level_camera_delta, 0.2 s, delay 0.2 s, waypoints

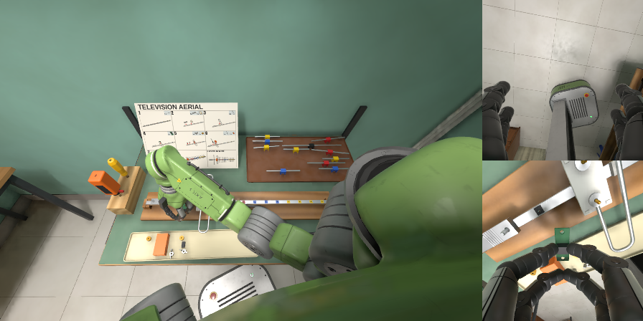R -223 655 230, -9 98 -20, 90 0 -44, 9, tips 19 -12 147, 18 13 147, -18 7 145, -18 -5 145. L -484 623 -310, 0 100 0, -15 0 99, 126, tips 18 74 147, 18 -74 147, -18 -74 147, -18 74 147. Base. Head -25 55. Camera 757, 0 82 57, 100 0 0

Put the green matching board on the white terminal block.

R566494540494451501491t500505498i500492497m500498499r500502499 L500500500500500500500 B500500500
